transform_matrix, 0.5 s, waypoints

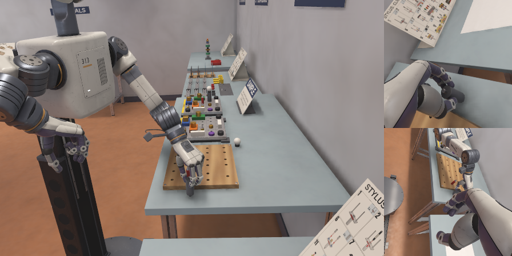R 295 -381 254, 0 1 -100, 26 97 0, 39, tips 15 20 124, 24 74 126, 6 74 125, -10 40 66, -22 39 59. L 493 -89 43, 0 0 -100, -88 48 0, 18, tips 15 -31 123, 24 -64 125, 6 -65 124, -10 -40 61, -21 -39 55. Base. Camera 792 -872 589, -31 87 -39, 95 31 -5
right matrix: -0.967 0.256 -0.002 0.295 0.256 0.967 0.005 -0.381 0.003 0.004 -1.000 0.254; gripper: 0.039; thumb: 0.015 0.020 0.124; index: 0.024 0.074 0.126; middle: 0.006 0.074 0.125; ring: -0.010 0.040 0.066; little: -0.022 0.039 0.059
left matrix: -0.475 -0.880 -0.003 0.493 -0.880 0.475 -0.004 -0.089 0.005 0.001 -1.000 0.043; gripper: 0.018; thumb: 0.015 -0.031 0.123; index: 0.024 -0.064 0.125; middle: 0.006 -0.065 0.124; ring: -0.010 -0.040 0.061; little: -0.021 -0.039 0.055
base: 0.000 0.000 0.000

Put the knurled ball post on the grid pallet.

right thumb: 0.015 0.019 0.124; index: 0.023 0.074 0.126; middle: 0.007 0.074 0.125; little: -0.021 0.040 0.059
left matrix: -0.475 -0.880 -0.003 0.493 -0.880 0.475 -0.004 -0.090 0.005 0.001 -1.000 0.074; gripper: 0.004; thumb: 0.018 -0.058 0.113; index: 0.022 -0.050 0.121; middle: 0.006 -0.052 0.119; ring: -0.010 -0.041 0.057; little: -0.021 -0.039 0.053
